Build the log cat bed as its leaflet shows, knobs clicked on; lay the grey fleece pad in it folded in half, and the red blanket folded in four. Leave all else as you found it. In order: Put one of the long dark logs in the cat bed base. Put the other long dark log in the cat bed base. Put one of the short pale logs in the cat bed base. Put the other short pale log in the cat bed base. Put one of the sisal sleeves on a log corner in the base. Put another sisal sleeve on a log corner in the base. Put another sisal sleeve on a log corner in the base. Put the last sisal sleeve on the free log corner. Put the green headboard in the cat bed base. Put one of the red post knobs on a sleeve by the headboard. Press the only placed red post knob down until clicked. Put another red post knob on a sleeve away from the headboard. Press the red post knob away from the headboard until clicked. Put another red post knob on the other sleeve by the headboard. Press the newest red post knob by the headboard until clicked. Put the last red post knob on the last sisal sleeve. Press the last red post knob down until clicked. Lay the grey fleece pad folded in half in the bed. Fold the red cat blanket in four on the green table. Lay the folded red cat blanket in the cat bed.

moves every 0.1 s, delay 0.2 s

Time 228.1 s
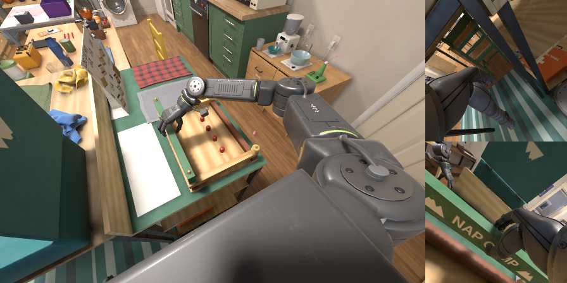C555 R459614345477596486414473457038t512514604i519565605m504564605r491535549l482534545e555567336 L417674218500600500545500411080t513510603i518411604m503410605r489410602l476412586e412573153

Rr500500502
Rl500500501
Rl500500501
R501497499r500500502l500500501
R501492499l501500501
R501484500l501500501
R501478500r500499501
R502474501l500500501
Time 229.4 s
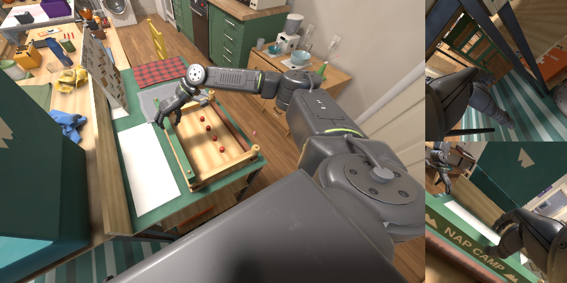C555 R460602346477596486414473457037t513514604i520564605m505564605r492533556l482533550e557562337 L417674218500600500545500411080t513510603i518411604m503410605r489410602l476412586e412573153

R516505526500519496500e517487498
R518507528500520496500
R519508529500520496500
R519507530500520496500
R519507531500521496500
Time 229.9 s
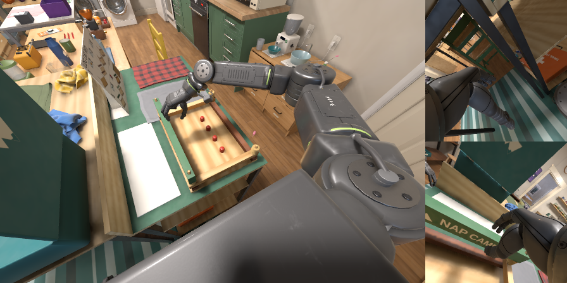C555 R465602355480598491405478478037t513514604i520564605m505564605r492533556l482533550e563558336 L417674218500600500545500411080t513510603i518411604m503410605r489410602l476412586e412573153

R519508530500521496500
R519509529500521496500
R518510528500521496500
R517512527501521496500e504490500
R517516525501521495500e503490500
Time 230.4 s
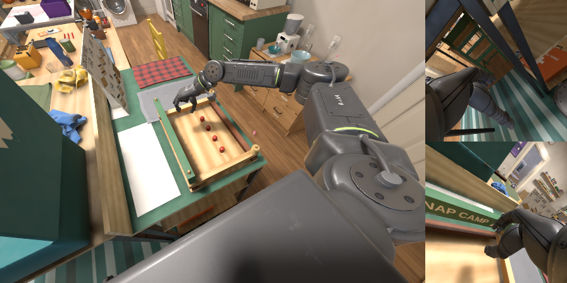C555 R473605368484599496402484508037t513514604i520564605m505564605r492533556l482533550e568556335 L417674218500600500545500411080t513510603i518411604m503410605r489410602l476412586e412573153

R516519523501520495500e500490501
R515522521500520496500
R514524520500520496500
R513527519500521496500
R513528517500520496500
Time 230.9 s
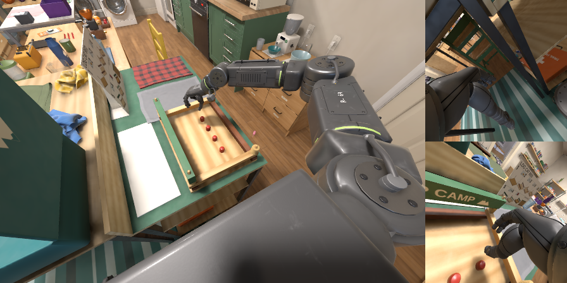C555 R480612379490599500408490537037t513514604i520564605m505564605r492533556l482533550e569553335 L417674218500600500545500411080t513510603i518411604m503410605r489410602l476412586e412573153

R511527515500519496500
R510524512500517496500
R507521509501514497500
R506520506501510498500
R504520504
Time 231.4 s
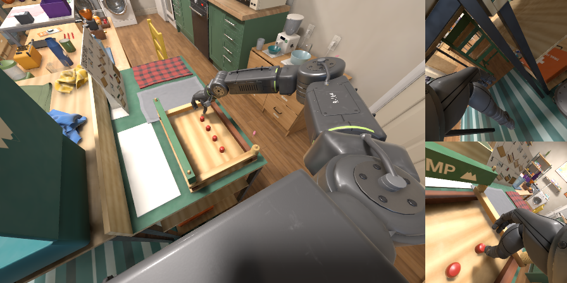C555 R486623386496600501422496562037t513514604i520564605m505564605r492533556l482533550e566555336 L417674218500600500545500411080t513510603i518411604m503410605r489410602l476412586e412573153

R502521502
R501521500
R501520500
R501516499
R501511499
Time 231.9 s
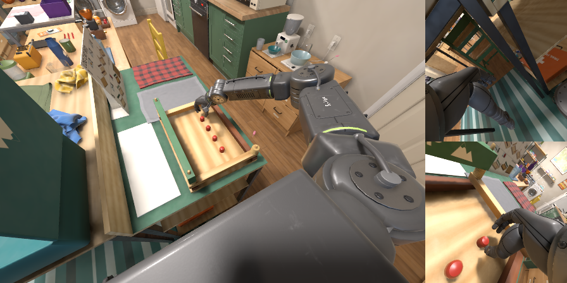C555 R487632388498600502427497569037t513514604i520564605m505564605r492533556l482533550e563559336 L417674218500600500545500411080t513510603i518411604m503410605r489410602l476412586e412573153

hold
hold
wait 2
R500502500
R500504500
R500506500
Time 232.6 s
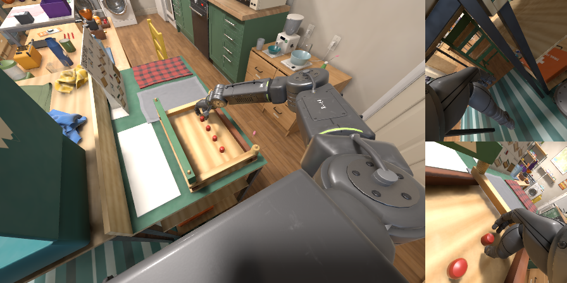C555 R487636388498600502427497569037t513514604i520564605m505564605r492533556l482533550e562561336 L417674218500600500545500411080t513510603i518411604m503410605r489410602l476412586e412573153

R501507499
R501507499
R500507499500501500500
R500507500
R500507500
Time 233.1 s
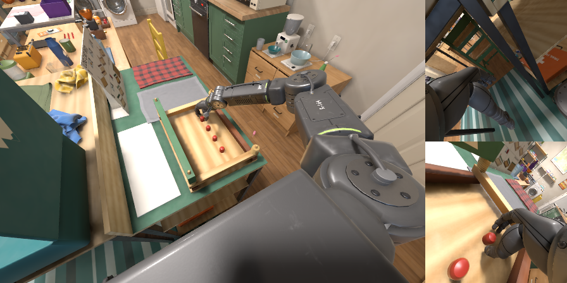C555 R487638388498600502427497569037t513514604i520564605m505564605r492533556l482533550e562563336 L417674218500600500545500411080t513510603i518411604m503410605r489410602l476412586e412573153

hold
R500503499
hold
hold
hold
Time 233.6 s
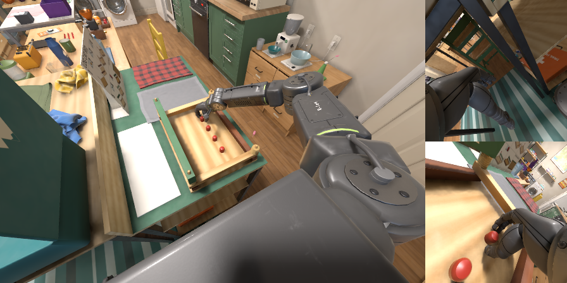C555 R487641388498600502428497569037t513514604i520564605m505564605r492533556l482533550e561564335 L417674218500600500545500411080t513510603i518411604m503410605r489410602l476412586e412573153

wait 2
Rt500505500i500495500m500495500
hold
Ri500495500m500495500
Rt500504500i500495500m500495500
Ri500496500m500495500
Rt500503500i500495500m500495500
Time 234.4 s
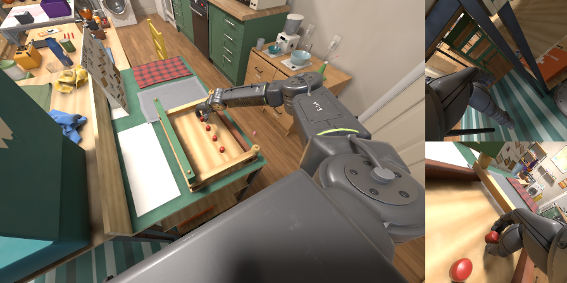C555 R487641388498600502428497569027t513519604i520559605m505559605r492533556l482533550e561564335 L417674218500600500545500411080t513510603i518411604m503410605r489410602l476412586e412573153

Rt500504500i500495500m500495500
Rt500504500i500495500m500495500
Rt500499500i500501500m500495500
Rt501507499i500496499m500497499r500500499
Rt502524492i498489496m499491495r500500498l500500498
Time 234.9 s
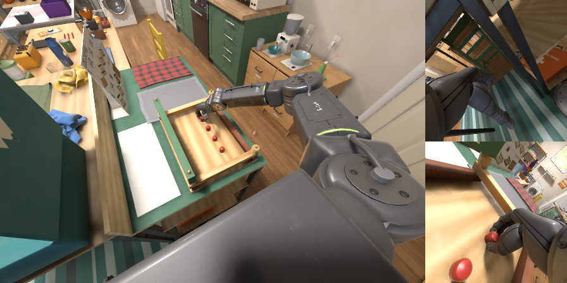C555 R487640388498600502428497569018t513521605i520553606m505552606r492533556l482533550e561564335 L417674218500600500545500411080t513510603i518411604m503410605r489410602l476412586e412573153

Rt503532486i498484494m499487492r500500497l501500498
Rt503530487
Rt504529487i497482493m500486493r500500498l501501498
Rt504529487r500500498
Rt505530486m499485492r500500498l500500498
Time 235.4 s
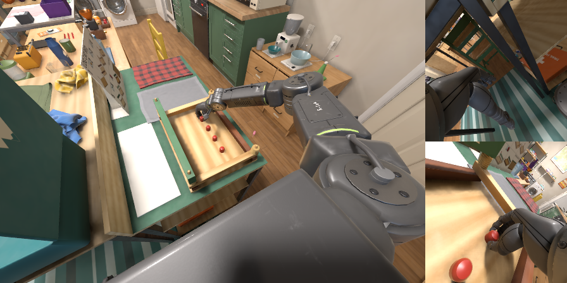C555 R487641388498600502428497569013t512525604i521553605m505550605r492533553l482533548e561564335 L417674218500600500545500411080t513510603i518411604m503410605r489410602l476412586e412573153

hold
Ri496481492r500500498l500500498
Rt505531485i496479491m502487493r500500498
R501497499i497477490m503490495r500500498l500501498
R501493499t502528486i500474489m502496498r500501498e502490502
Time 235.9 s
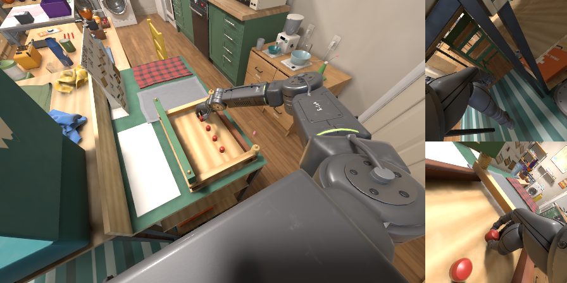C555 R487641388498600502428497569010t513527603i519555606m502545603r492533550l482534545e561564335 L417674218500600500545500411080t513510603i518411604m503410605r489410602l476412586e412573153

R501487499i504471487m501503502
R500481499t499528486i503469487m501506505l500501499
R500472500t500528485m500504503r500501499
R501465500t504530484i495469486m500500501
R501457499t506525484i497486493m499484490r500501499
